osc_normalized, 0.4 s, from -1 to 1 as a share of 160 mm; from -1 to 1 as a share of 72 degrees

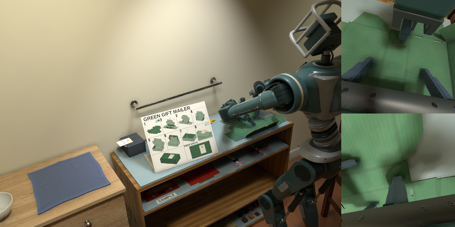R 502 -89 793, -1 0 -100, 0 -100 0, 0. L 502 -6 787, -1 -68 -73, -100 1 0, 109. Base. Camera -778 1234 1765, 79 -42 -46, -50 -86 -7

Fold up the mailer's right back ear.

[0.002, -0.130, 0.186, 0.000, 0.000, 0.000, 1.00, -0.036, 0.133, 0.156, 0.010, 0.018, 0.040, -0.27, 0.000, -0.001, -0.001]
